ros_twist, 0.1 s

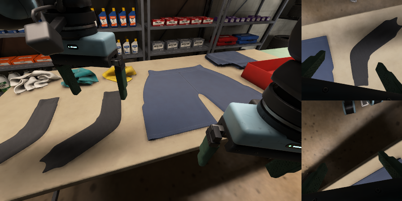R 342 -127 967, 0 0 -100, 0 100 0, 110. L 438 170 1024, 0 0 -100, 0 100 0, 110. Base. Head 9 41. Camera 235 14 1190, 75 11 -66, 15 -99 0

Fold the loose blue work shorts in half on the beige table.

right_twist: {linear: {x: 0.000, y: 0.000, z: 0.000}, angular: {x: 0.00, y: 0.00, z: 0.00}}
right_gripper: {position: 0.110}
left_twist: {linear: {x: 0.000, y: 0.000, z: 0.000}, angular: {x: 0.00, y: 0.00, z: 0.00}}
left_gripper: {position: 0.110}
cmd_vel: {linear: {x: 0.137, y: -0.171}, angular: {z: -0.03}}
head: {pan: 0.00, tilt: 0.00}
